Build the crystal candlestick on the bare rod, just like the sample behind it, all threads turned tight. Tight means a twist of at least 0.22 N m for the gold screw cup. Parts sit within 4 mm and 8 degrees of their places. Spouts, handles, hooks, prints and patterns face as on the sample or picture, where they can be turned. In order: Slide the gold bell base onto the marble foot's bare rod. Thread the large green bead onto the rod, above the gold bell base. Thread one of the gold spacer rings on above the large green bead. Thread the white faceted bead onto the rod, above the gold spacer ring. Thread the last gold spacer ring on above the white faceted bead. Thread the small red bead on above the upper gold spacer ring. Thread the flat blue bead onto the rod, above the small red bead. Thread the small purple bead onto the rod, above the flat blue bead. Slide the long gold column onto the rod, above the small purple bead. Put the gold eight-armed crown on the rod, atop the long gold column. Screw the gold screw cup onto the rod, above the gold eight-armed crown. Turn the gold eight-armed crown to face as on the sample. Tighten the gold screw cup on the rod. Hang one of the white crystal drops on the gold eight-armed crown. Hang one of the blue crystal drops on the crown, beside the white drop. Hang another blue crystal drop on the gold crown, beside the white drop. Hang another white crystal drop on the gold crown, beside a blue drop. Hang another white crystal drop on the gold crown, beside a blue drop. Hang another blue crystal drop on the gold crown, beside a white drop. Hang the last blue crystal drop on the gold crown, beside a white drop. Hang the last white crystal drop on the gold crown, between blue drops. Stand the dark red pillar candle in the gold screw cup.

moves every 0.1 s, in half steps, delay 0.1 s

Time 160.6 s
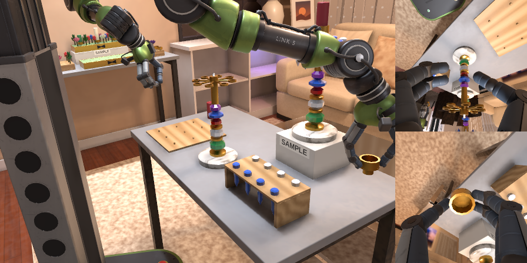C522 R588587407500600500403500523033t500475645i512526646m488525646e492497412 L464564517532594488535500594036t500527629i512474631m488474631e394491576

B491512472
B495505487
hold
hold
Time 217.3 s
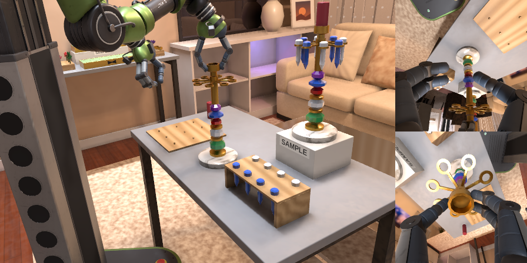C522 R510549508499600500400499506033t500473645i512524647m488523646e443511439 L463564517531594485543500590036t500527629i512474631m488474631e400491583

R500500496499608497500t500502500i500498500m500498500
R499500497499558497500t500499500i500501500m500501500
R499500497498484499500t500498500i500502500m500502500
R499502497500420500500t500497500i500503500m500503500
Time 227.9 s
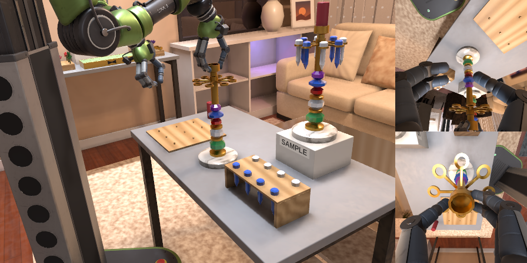C522 R510549508500600500416500445034t500473645i512525647m488524646e441513433 L463564517531594485543500590036t500527629i512474631m488474631e400491583

R499502497500628500500
R499502497501646498500
R500500496499650497500
R500500496499644497500t500505499i500496499m500496499
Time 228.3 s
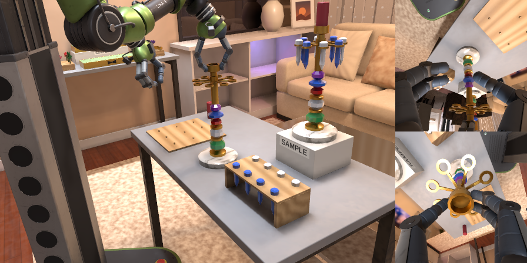C522 R510550508499600500400499506034t500473645i512524646m488523646e443511439 L463564517531594485543500590036t500527629i512474631m488474631e400491583

R500500496499608497500t500502500i500499500m500499500
R499500497499558497500t500499500i500501500m500501500
R499500497500484500500t500498500i500502500m500502500
R499500497500420500500t500497500i500503500m500503500
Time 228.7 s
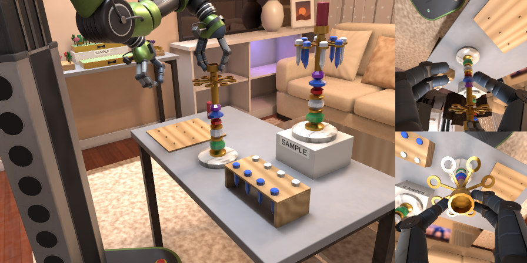C522 R510550508500600500418500557036t500472645i512525647m488525647e448508447 L463564517531594485543500590036t500527629i512474631m488474631e400491583

R499502497500376500500m500502500
R498500499500356500500
R498500499501350498500t500501500i500502500m500503500
R500500500502356497500t500504500i500495500m500496500
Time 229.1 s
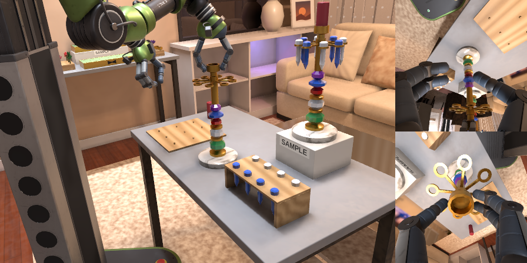C522 R510550508498600499400498498041t500469645i512528647m488527647e444511440 L463564517531594485543500590036t500527629i512474631m488474631e400491583

R503500499503394495500m500495500
R503500499502444497500t500499500
R500500500501518498500t500501500i500499500m500499500
R499500497500580500500t500504499i500497499m500497499
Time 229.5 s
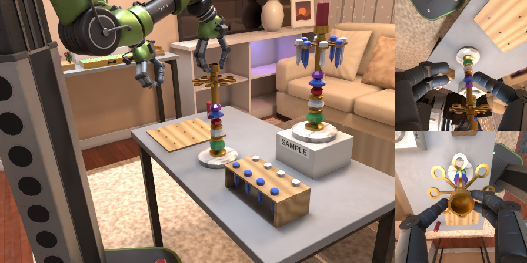C522 R510550508500600499415500447037t500471645i512525647m488525647e442513434 L463564517531594485543500590036t500527629i512474631m488474631e400491583

R499500497501624498500t500508498i500494498m500495498
R501500498501644498500t500509498i500494498m500494498
R501500498499652497500t500509498i500494498m500494498
R501500498499646497500t500506499i500495499m500496499
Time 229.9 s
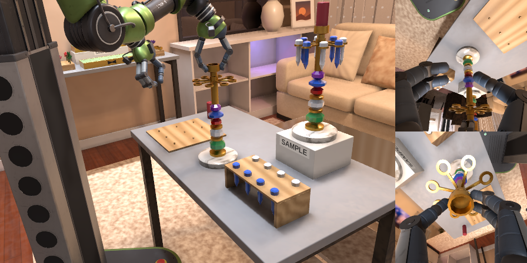C522 R510550508499600500400499506034t500473645i512524646m488524646e443511439 L463564517531594485543500590036t500527629i512474631m488474631e400491583

R499498497499608497500t500502500i500498500m500499500
R499498497499558497500t500499500i500501500m500501500
R499500497499484497500t500497500i500502500m500502500
R501500498500420500500t500497500i500503500m500502500
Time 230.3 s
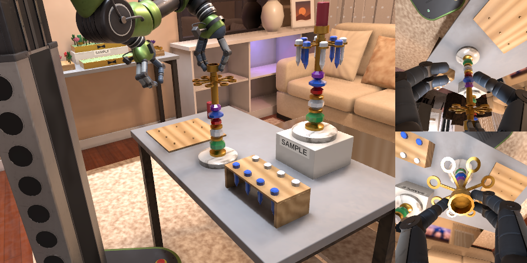C522 R510550508500600500418500557036t500472645i512525647m488525647e448508447 L463564517531594485543500590036t500527629i512474631m488474631e400491583

R498502499500376500500
R498500499500356500500t500501500i500501500m500501500
R498500499501350498500t500501500
R500500500502356497500t500503500i500495500m500496500
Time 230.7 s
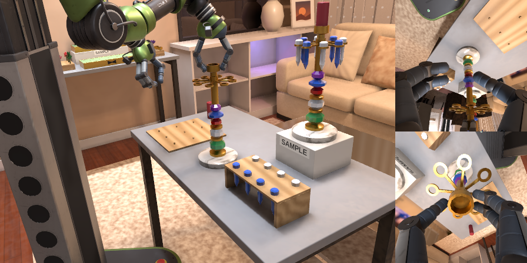C522 R510550508498600499400498498040t500470645i512527647m488527647e444511440 L463564517531594485543500590036t500527629i512474631m488474631e400491583

R501500498503394495500t500499500m500495500
R501500498502444497500i500495500m500495500
R501500498501516498500t500502500i500499500m500499500
R501500498500580500500t500506499i500496499m500497499
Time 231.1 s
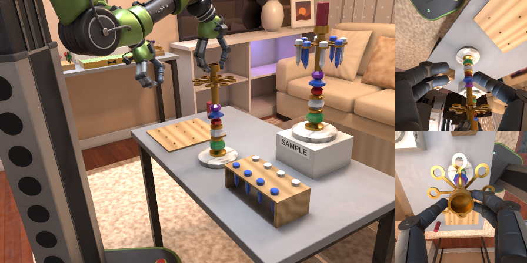C522 R510550508500600499415500448037t500470645i512525647m488524647e442513434 L463564517531594485543500590036t500527629i512474631m488474631e400491583

R501502498500624500500t500510498i500494498m500495498
R501502498501644498500t500508498
R501500498500652496500t500509498i500493498m500493498
R499500497500646496500t500506499i500495499m500495499
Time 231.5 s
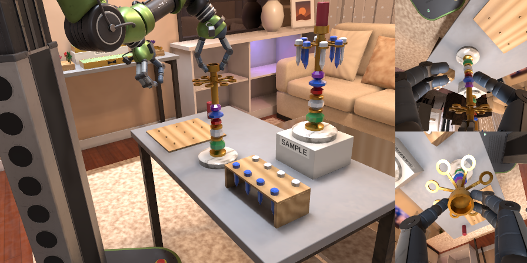C522 R510550508498600500400498506034t500472645i512524647m488523646e444511439 L463564517531594485543500590036t500527629i512474631m488474631e400491583

R499498497499610497500t500502500i500498500m500498500
R499498497499558497500t500499500i500501500m500501500
R501500498498484499500t500498500i500502500m500502500
R501500498498420499500t500497500i500503500m500503500
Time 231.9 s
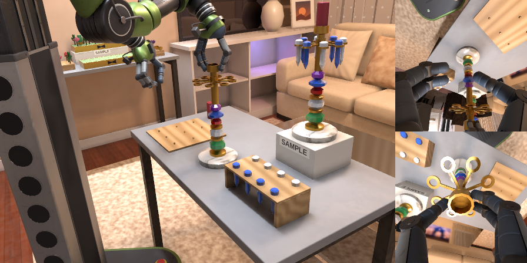C522 R510550508500600501418500557036t500471645i512525647m488525647e448508447 L463564517531594485543500590036t500527629i512474631m488474631e400491583

R499502497500376500500
R498502496500356500500t500499500
R498500496501350498500t500501500i500501500m500502500
R498500499502356497500t500504501i500495500m500496500
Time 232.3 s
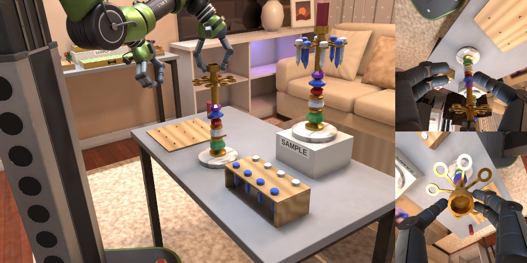C522 R510550508498600500400498498041t500469645i512527647m488527647e444511440 L463564517531594485543500590036t500527629i512474631m488474631e400491583

R503498499502394497500i500494500m500495500
R502500501502436497500t500499500
Rt500502499i500498499m500499500
Rt500505498i500496498m500497499
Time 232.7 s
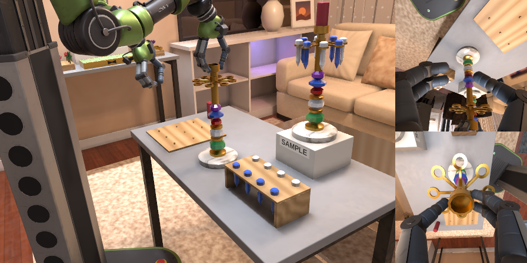C522 R510550508500600500416499446037t500471646i512525648m488524647e442513434 L463564517531594485543500590036t500527629i512474631m488474631e400491583

Rt500509498i500493498m500495498
Rt500508498i500492498m500494498
Rt500508498i500491498m500493498
hold
Lt500501500
Lt500510506i500490506m500490506
Lt500535512i500466512m500466512
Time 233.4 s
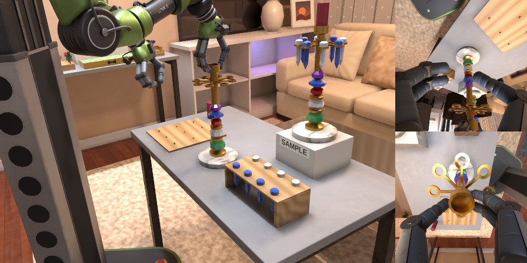C522 R510550508500600500418500443034t500474645i512525647m488524646e441513433 L463564517531594485543500590036t500527629i512474631m488474631e400491583

Lt500559506i500439505m500440505
Lt500564491i500437492m500437492
Lt500544486i500458488m500457488
Li500480489m500480489
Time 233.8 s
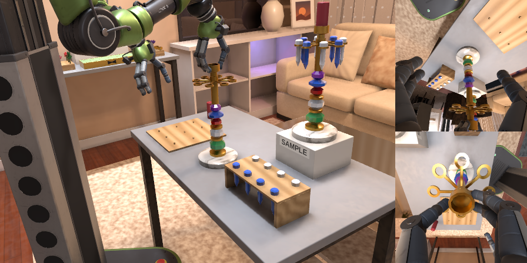C522 R510550508500600500418500443034t500474645i512525647m488524646e441513433 L463564517531594485543500590126t500581639i512420640m488420640e400491583

Lt500507494i500491494m500492494
Lt500502498m500496497
R500500496500508500500 L501506498t500496503i500505503m500504503
R500500496500546500500 L516524504t500489508i500513508m500513508
